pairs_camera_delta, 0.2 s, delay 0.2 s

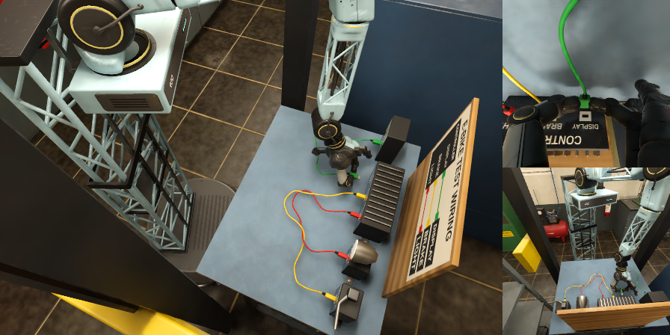R 363 26 1112, 50 58 64, 41 -81 42, 12, tips 0 -21 157, 30 94 177, 0 14 160, -30 93 177. Base. Camera 1038, -5 -50 -86

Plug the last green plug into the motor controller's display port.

position x=+22 y=+2 z=-9 rotation rx=+0.3 ry=-0.3 rz=-1.6 grip=-12 thumb thumb_x=+0 thumb_y=+8 thumb_z=-4 index index_x=+0 index_y=+0 index_z=+0 middle middle_x=+0 middle_y=-13 middle_z=-7 ring ring_x=+0 ring_y=+1 ring_z=-1 | base forward=+0 left=+0 turn_left=+0.0
